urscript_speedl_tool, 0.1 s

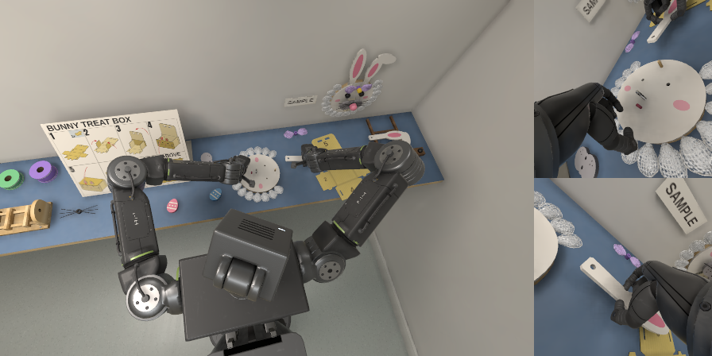R 216 983 527, 4 100 1, -5 -1 100, 10, tips 14 23 90, 15 54 91, 5 38 52, -9 36 47, -18 35 43. L -27 970 455, -1 100 -1, -33 -1 -94, 19, tips 13 -15 91, 14 -57 92, 5 -37 62, -8 -34 56, -18 -33 50. Base. Camera 1019, 6 91 41, 100 -7 0

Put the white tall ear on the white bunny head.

speedl(in_tool([0.010, -0.008, 0.020, 0.00, 0.00, 0.00]), a=5) # right
rq_move(255) # right
set_thumb([0.000, 0.000, 0.000]) # right
set_index([0.000, 0.000, 0.000]) # right
set_middle([0.000, 0.000, 0.000]) # right
set_ring([0.000, 0.000, 0.000]) # right
set_little([0.000, 0.000, 0.000]) # right
speedl(in_tool([0.000, 0.000, 0.000, 0.00, 0.00, 0.00]), a=5) # left
rq_move(211) # left
set_thumb([0.009, -0.018, 0.002]) # left
set_index([0.002, 0.014, 0.000]) # left
set_middle([0.000, 0.000, 0.000]) # left
set_ring([0.000, 0.000, 0.000]) # left
set_little([0.000, 0.000, 0.000]) # left
set_base([0.000, 0.000, 0.00])
